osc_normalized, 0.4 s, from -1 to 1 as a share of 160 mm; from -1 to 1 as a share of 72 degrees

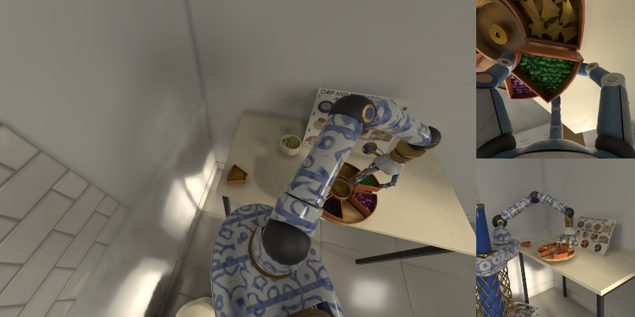R 201 -513 112, -1 4 -100, -9 -100 -4, 91, tips 0 -75 146, 37 21 147, -36 21 147. Base. Camera 10 131 775, 55 -16 -82, -27 -96 0

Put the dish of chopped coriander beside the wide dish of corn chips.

[-0.002, -0.001, -0.188, 0.001, 0.003, -0.004, -0.07, 0.000, 0.000, 0.000, 0.000, 0.000, 0.000, 0.000, 0.000, 0.000, 0.000, 0.000, 0.000]
